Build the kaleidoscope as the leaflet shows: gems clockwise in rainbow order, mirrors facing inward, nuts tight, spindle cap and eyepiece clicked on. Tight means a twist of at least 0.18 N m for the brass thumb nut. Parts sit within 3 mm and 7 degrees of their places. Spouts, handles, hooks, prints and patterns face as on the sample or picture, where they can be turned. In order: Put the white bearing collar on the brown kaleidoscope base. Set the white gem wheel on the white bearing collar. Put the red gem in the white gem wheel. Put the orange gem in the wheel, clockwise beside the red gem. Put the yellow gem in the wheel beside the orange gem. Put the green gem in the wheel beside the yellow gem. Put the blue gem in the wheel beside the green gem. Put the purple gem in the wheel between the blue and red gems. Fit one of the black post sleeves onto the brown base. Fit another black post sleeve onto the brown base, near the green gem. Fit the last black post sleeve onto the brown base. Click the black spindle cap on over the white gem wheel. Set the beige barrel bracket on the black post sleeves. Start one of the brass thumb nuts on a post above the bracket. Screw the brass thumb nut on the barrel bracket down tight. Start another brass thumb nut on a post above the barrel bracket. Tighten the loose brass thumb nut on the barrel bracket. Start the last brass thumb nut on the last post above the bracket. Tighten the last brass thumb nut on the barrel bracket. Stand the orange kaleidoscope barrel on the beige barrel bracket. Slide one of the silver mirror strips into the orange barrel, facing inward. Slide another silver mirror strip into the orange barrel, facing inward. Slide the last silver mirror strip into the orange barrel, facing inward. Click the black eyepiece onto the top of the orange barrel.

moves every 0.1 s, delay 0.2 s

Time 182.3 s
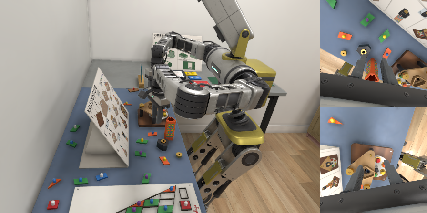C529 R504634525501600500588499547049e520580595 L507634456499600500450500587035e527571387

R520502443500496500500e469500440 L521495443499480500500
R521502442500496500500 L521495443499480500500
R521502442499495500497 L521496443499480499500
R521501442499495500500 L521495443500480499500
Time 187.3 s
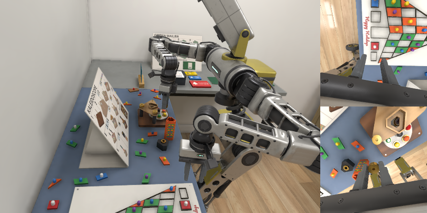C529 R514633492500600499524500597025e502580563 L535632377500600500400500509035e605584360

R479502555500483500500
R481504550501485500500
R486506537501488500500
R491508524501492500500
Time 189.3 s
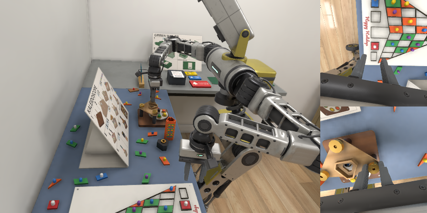C529 R501647529501600500485500599025e523586597 L535632377500600500400500509035e605584360

hold
R500502500500521500500e500497501
R500502500500543500500
R500502500500551500500
R500502500500552500500
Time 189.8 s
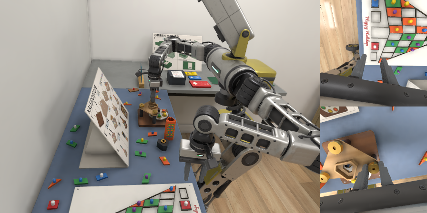C529 R501647529501600500496500600025e523586597 L535632377500600500400500509035e605584360

R500502500500552500500
R500502500500553500500
R500502500500553500500
R500502500500552500500e500501499
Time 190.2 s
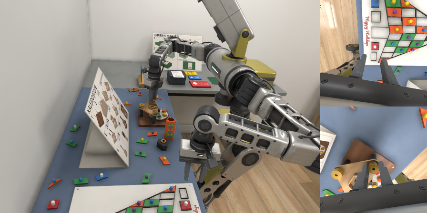C529 R501647529500600500566500575025e524587598 L535632377500600500400500509035e604584360

R500502499500552500500
R499502499500553500500
R499502499500553500500
R499502499500552500500e499501499
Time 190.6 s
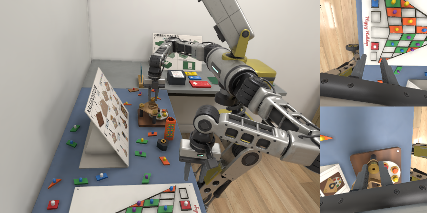C529 R501647529500600499600500507025e524588598 L535632377500600500400500509035e604584360

R499502499500552500500
R499502499500553500500
R499502500500553500500
R499502500500552500500
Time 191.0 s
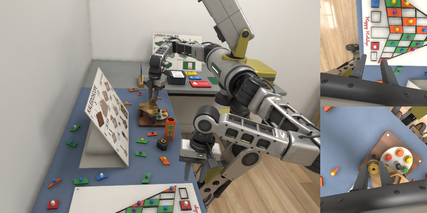C529 R501647529499600500577500436025e524588598 L535632377500600500400500509035e605584360

R498502500500552500500e499502498
R498502500500553500500
R498502500500553500500
R498502500500553500500
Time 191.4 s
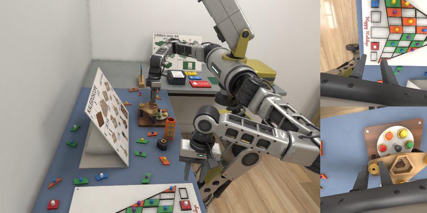C529 R501647529499600500510500401025e524590597 L535632377500600500400500509035e605584360

R498502500500553500500e500500501
R498502501500553500500
R498502501500552500500
R499502501500549500510
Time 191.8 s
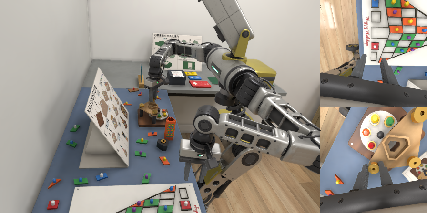C529 R501647529500600501437500422025e524591597 L535632377500600500400500509035e605584360

R499502501500531500508
R499501500500512500500
hold
R500499500499496500500
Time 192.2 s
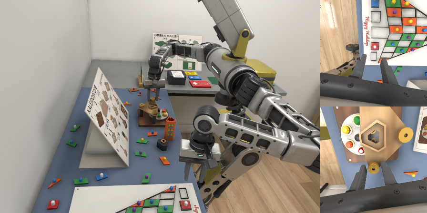C529 R501648529500600501403500475033e524592597 L535632377500600500400500509035e605584360

R500500500499477500500
R500500500500458500500
R500500500500448500500e499495500
R500500500500446500500
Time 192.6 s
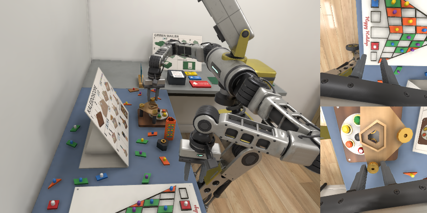C529 R500648529500600500407500464033e524592597 L535632377500600500400500509035e605584360

R500500500500446501500
R500500500500446500500
R500500500500446500500
R500500500500446500500
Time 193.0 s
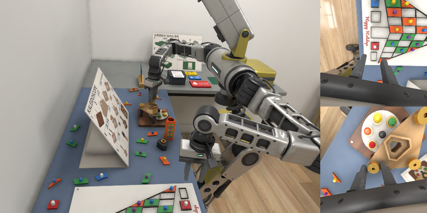C529 R501648529500600500460500409033e524590597 L535632377500600500400500509035e605584360

R500500500500446500500e499495500
R500500500500446500500
R500500500500446500500
R500500500500446500500
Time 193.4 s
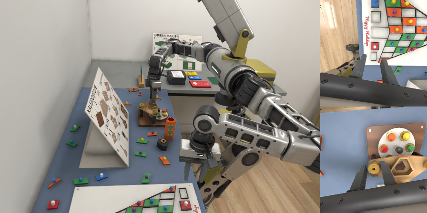C529 R501648529500600500538500408033e524589597 L535632377500600500400500509035e605584360

R500500500500446500500
R500500500500446500500e500496501
R500500500500446500500
R500500500500446500500
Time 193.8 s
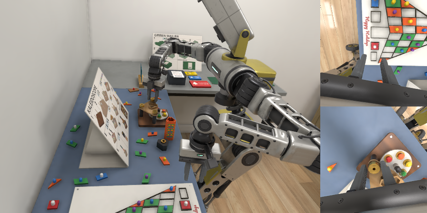C529 R501648529500600500593500463033e524589597 L535632377500600500400500509035e604584360

R500500500500446500500
R500500500500446499500
R500500500500446499500e499496500
R500500500500446500500
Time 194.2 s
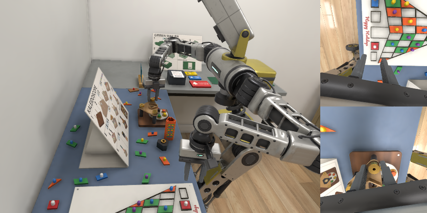C529 R501648529500600500591500542033e524588597 L535632377500600500400500509035e604584360

R500500500500446500500
R500500500500446500500
R500500500500446500500
R500500500500446500500e499494500
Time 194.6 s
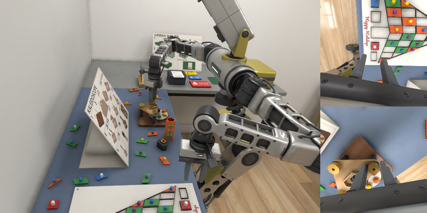C529 R501648529500600500533500594033e523587597 L535632377500600500400500509035e604584360

R500500500500446500500
R500500500500450500500
R501500500500468500500
hold
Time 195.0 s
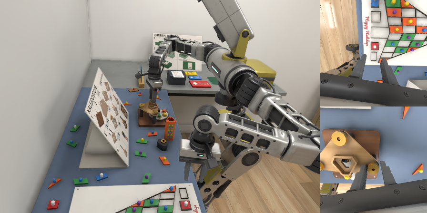C529 R500648529500600500455500589033e523585597 L535632377500600500400500509035e604584360

R500500500
R499500500500500500482
hold
hold
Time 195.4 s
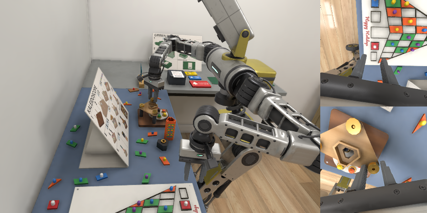C529 R501648529500600500431500573033e523585597 L535632377500600500400500509035e605584360

hold
R500500501500504500500
R500500501500523500500
R500500500500543500500
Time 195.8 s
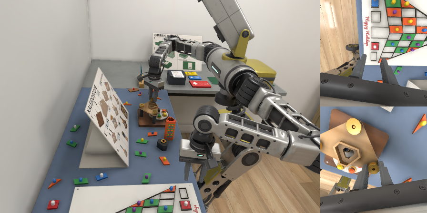C529 R501648529500600500432500573025e523585597 L535632377500600500400500509035e605584360

R500500500500552500500
R500500500500554500500
R500500500500554500500e500499500
R500500500500554500500
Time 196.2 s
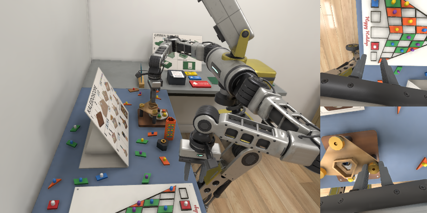C529 R501648529500600500487500599025e523586597 L535632377500600500400500509035e605584360

R500500500500554500500
R500500500500554500500
R500500500500554500500
R500500500500554500500
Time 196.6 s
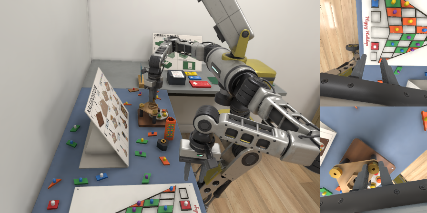C529 R501648529500600500563500578025e523587597 L535632377500600500400500509035e605584360

R499500500500554500500e500500500
R499500500500554500500
R499500500500554500500
R499500500500554500500
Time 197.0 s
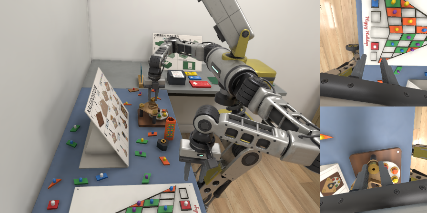C529 R501648529500600500600500509025e524588598 L535632377500600500400500509035e605584360

R499500500500554500500
R499500500500554500500e500501500
R499500500500554500500
R499500500500554500500
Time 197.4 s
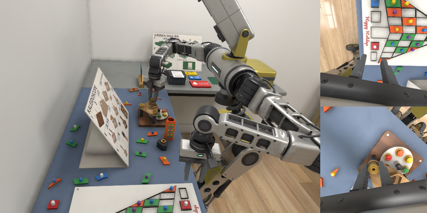C529 R501648529500600500576500435025e524589598 L535632377500600500400500509035e605584360

R499500500500554500500
R499500500500554500500e499499499
R499500500500554500500
R499500500500554500500
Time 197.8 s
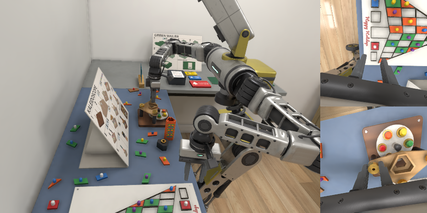C529 R501648529500600500505500400025e524590597 L535632377500600500400500509035e605584360

R499500500500554500500
R499500500500555500500
R499500500500555500500
R499500501500550500500
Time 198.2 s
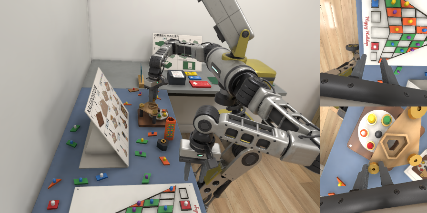C529 R501648529500600500432500427025e524591597 L535632377500600500400500509035e605584360

R499500501500531500500
R499500501500512500500e499496499
hold
hold
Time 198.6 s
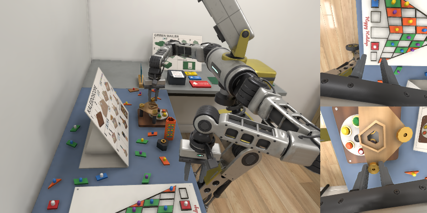C529 R501648529500600500403500477025e524592597 L535632377500600500400500509035e605584360

R499500501500499500510
R499500501500499500508
hold
hold
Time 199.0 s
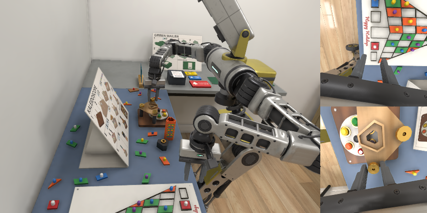C529 R501648529500600500403500477034e524591597 L535632377500600500400500509035e605584360

R500500500500496500500
R500500500500478500500
R500500500500458500500
R500500499500448500500
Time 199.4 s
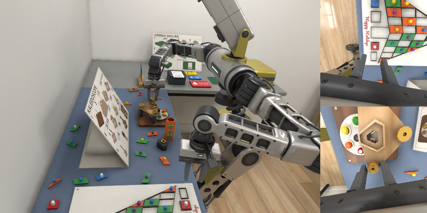C529 R501648529500600500404500471033e524591597 L535632377500600500400500509035e604584360

R500501499500446500500
R500501500500446500500
R500500500500446500500
R501500500500446500500e500496501
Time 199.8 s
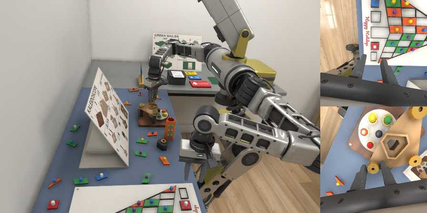C529 R500648529500600500451500413033e524591597 L535632377500600500400500509035e605584360

R501500500500446500500
R500499500500446500500
R500500500500446500500
R500500500500446500500e499494500
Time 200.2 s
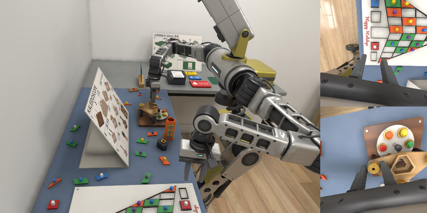C529 R501648529500600500528500404033e524590597 L535632377500600500400500509035e605584360

R500500500500446500500
R500500500500446500500
R500500500500446500500
R500500500500446500500
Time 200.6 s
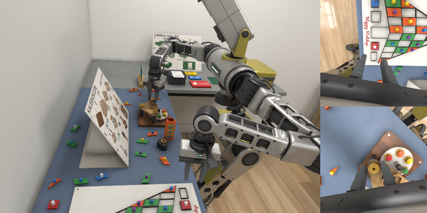C529 R501648529500600500589500454033e524588597 L535632377500600500400500509035e605584360

R500500500500446500500
R500500500500446500500
R500500500500446500500e499496499
R500500500500446499500
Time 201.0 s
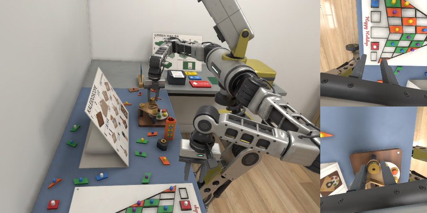C529 R501648529500600500595500532033e524588597 L535632377500600500400500509035e604584360

R500500500500446499500
R500500500500446500500
R500500500500446500500
R500500500500446500500e499495500
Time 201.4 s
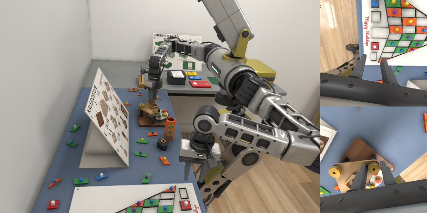C529 R501648529501600500542500591033e523587597 L535632377500600500400500509035e605584360

R500500500500446500500
R500500500500446500500 L500500500
R500500500500450500500
R500500500500468500500
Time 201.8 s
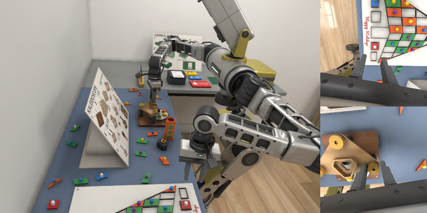C529 R501648529500600500464500593033e523586597 L535632377500600500400500509035e604584360

R500500500500488500500
hold
R500500500500500500482
hold
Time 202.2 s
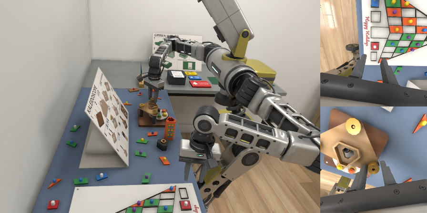C529 R501648529500600500431500573033e523586597 L535632377500600500400500509035e605584360

hold
hold
R499500500500504500500
R500500500500523500500
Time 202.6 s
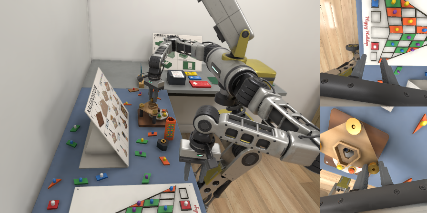C529 R501648529500600500431500573025e523586597 L535632377500600500400500509035e605584360

R500500500500543500500
R500500500500552500500e501499502
R500500500500553500500
R500500500500554500500
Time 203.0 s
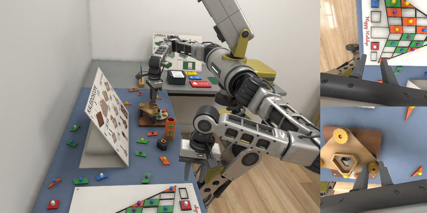C529 R501648529500600500468500595025e523586597 L535632377500600500400500509035e605584360

R500500500500554500500
R500500500500554500500
R500500500500554500500
R500500500500554500500e500498500
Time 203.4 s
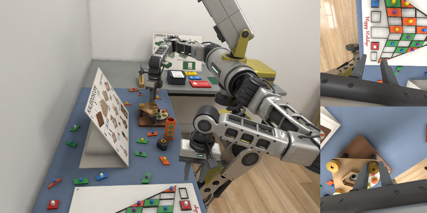C529 R501648529500600500545500589025e523587597 L535632377500600500400500509035e605584360

R499500500500554500500
R499500500500554500500
R499500500500554500500
R499500500500554500500
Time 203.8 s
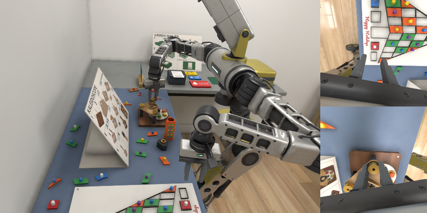C529 R501648529500600500596500529025e524587597 L535632377500600500400500509035e605584360

R499500500500554500500
R499500500500554500500
R499500500500555500500e499501498
R499500500500555500500
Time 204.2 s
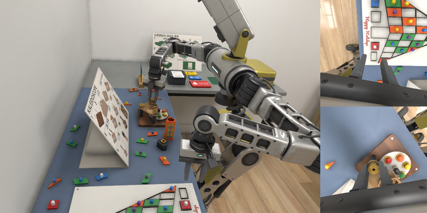C529 R501648529500600500587500451025e524589598 L535632377500600500400500509035e605584360

R499500500500554500500
R499500500500554500500
R499500500500554500500
R499500500500554500500e500499501
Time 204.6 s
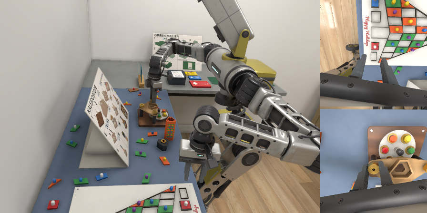C529 R501648529500600500525500403025e524590597 L535632377500600500400500509035e605584360

R499500500500554500500
R499500500500554500500
R499500500500554500500
R499500500500554500500
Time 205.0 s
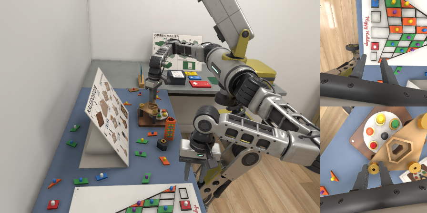C529 R501648529500600500448500415025e524590597 L535632377500600500400500509035e605584360

R499500501500550500500
R499500501500532500500
R499500501500512500500
hold
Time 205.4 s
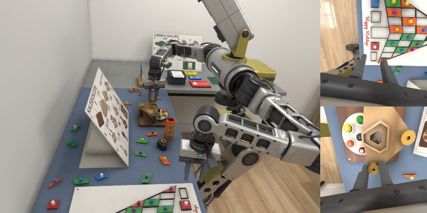C529 R501648529500600500404500473025e524592597 L535632377500600500400500509035e605584360

hold
R500500500500500500500
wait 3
R500500500500500500510
R500500500500500500508
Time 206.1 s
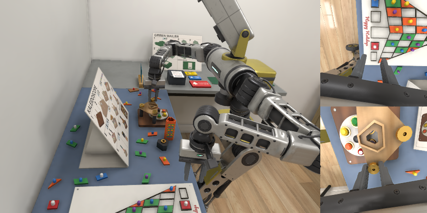C529 R501648529500600500403500478025e524592597 L535632377500600500400500509035e605584360

hold
R500500500
R500500500500491500500
R499500500500470500500
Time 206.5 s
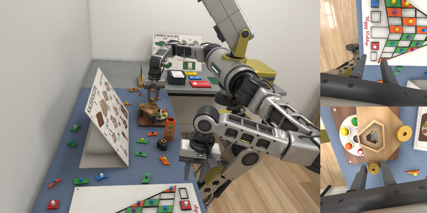C529 R501648529500600500402500478033e524592597 L535632377500600500400500509035e605584360

R499500500500453500500
R500500500500447500500
R500500500500446500500
R500500501500446500500e500495501
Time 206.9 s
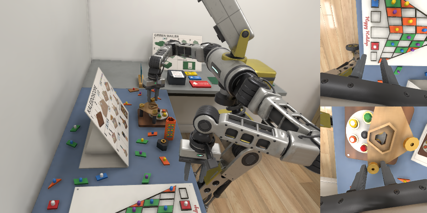C529 R500648529500600500418500442033e524592597 L535632377500600500400500509035e605584360

R500500501500446500500
R500500500500446500500
R500500500500446500500
R500500500500446500500
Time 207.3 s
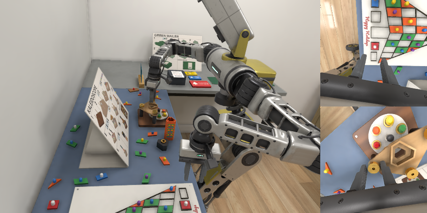C529 R500648529500600500485500401033e524591597 L535632377500600500400500509035e605584360

R500500500500446500500e500496501
R500500499500446500500
R500500500500446500500
R500500500500446500500
